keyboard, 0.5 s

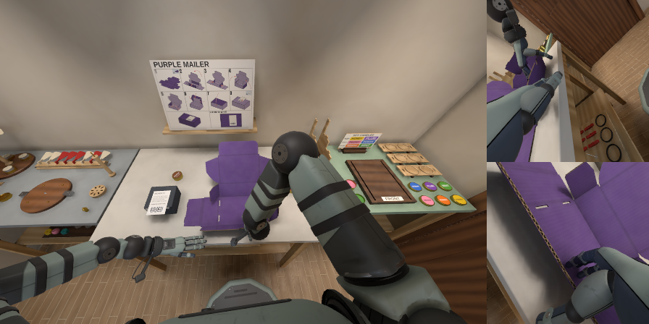R 20 704 245, 4 99 -15, -25 16 96, 80, tips 13 -3 104, 17 81 105, 3 98 103, -10 83 102. L -232 729 163, 18 98 5, -95 18 -25, 25, tips 46 -87 63, 23 -120 81, 3 -128 86, -15 -122 82. Base. Camera 726, 0 75 66, 100 0 0

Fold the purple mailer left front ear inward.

R> x15 middle 1 -15 2 L> d1 w2
